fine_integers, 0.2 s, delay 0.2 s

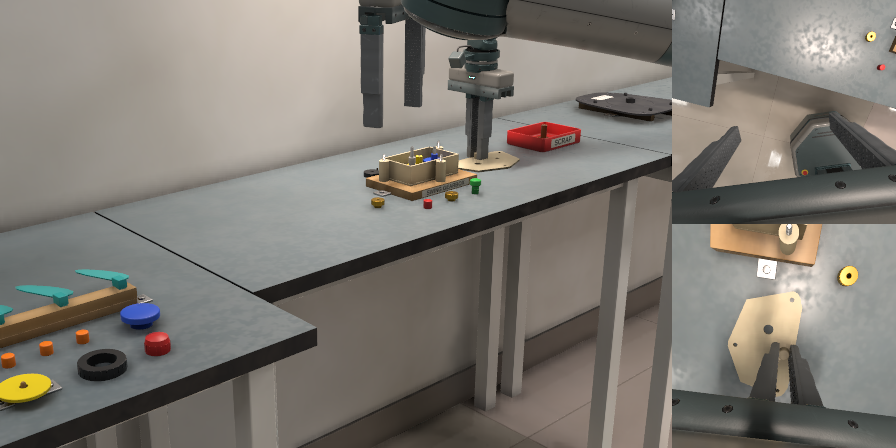R 625 -333 18, 0 0 -100, 92 -40 0, 14. L 559 258 230, 0 0 -100, 0 -100 0, 128. Camera 91 1384 491, 42 -85 -33, -90 -44 -1
62480,-33296,1771,26205,17234,-17,1429,55909,25816,22955,-31401,-8,25,12800

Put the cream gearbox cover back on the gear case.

62736,-32561,4925,26203,17228,-6,13,55894,25800,22967,-31403,-7,9,12800
